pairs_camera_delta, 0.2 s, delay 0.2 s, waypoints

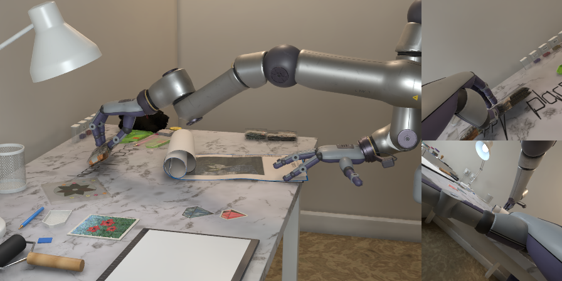R 249 121 1712, -47 84 26, -88 -47 -7, 106, tips 134 1 35, 30 126 133, 5 158 122, -21 151 116. L -267 3 1824, -37 87 33, 91 41 -8, 9, tips 17 -42 135, 24 -67 137, 6 -67 137, -13 -65 134. Camera 1284, 0 -96 -26

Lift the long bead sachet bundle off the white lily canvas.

R: position x=+2 y=+6 z=+3 rotation rx=+0.3 ry=+0.3 rz=-1.5 thumb thumb_x=+0 thumb_y=+0 thumb_z=+0 index index_x=-1 index_y=-11 index_z=+5 middle middle_x=+0 middle_y=-1 middle_z=+0 ring ring_x=+0 ring_y=+0 ring_z=+0 | L: position x=+0 y=-4 z=-1 rotation rx=+0.0 ry=-0.1 rz=+0.1 grip=-9 thumb thumb_x=+0 thumb_y=-3 thumb_z=-1 index index_x=+0 index_y=+2 index_z=-1 middle middle_x=+0 middle_y=+2 middle_z=+0 ring ring_x=+0 ring_y=+1 ring_z=+0
